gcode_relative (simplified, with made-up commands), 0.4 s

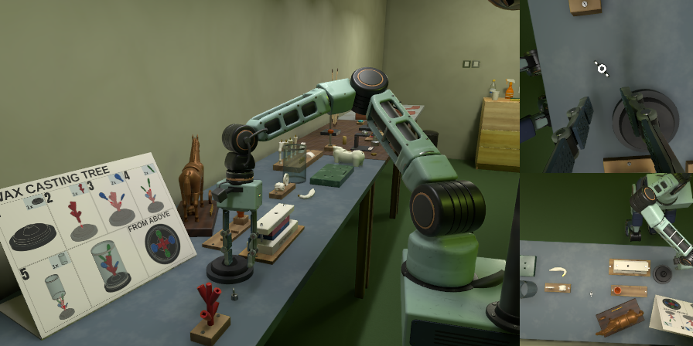R 470 11 89, -1 10 -99, 100 3 -1, 43. Base. Camera 152 875 554, 28 -92 -27, -96 -29 -1

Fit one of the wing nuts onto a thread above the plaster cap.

G91 G1 X0.8 Y23.7 Z-12.1 A-3.5 B-0.3 C15.9 S43.0
